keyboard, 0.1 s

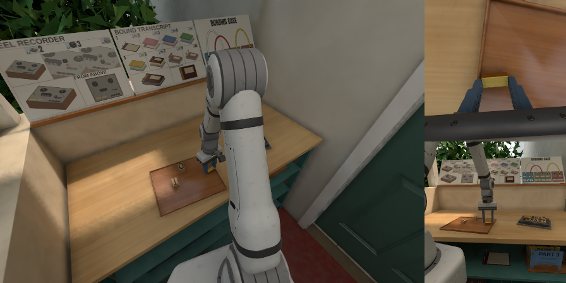R -11 660 531, 0 100 0, -77 0 -64, 41. Base. Camera 695, 0 68 73, 100 0 0

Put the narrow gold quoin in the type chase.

> r9 x7
